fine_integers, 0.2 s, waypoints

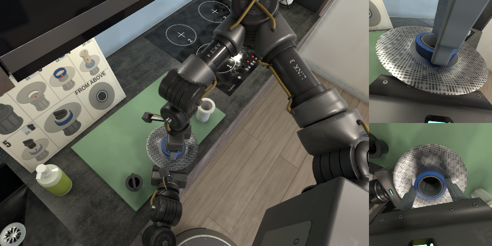R 434 -248 1005, -1 0 -100, 51 -86 -1, 74. L 433 -244 947, 45 -86 -26, -89 -46 0, 66. Camera 305 58 1722, 17 -48 -86, -85 -52 12
43449,-24831,100477,-30246,-8308,98,7372,43271,-24393,94687,17862,-10811,13702,6611

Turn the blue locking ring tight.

43460,-24889,100325,-30380,8066,-68,6959,43178,-24386,94704,17821,-10865,13720,4967
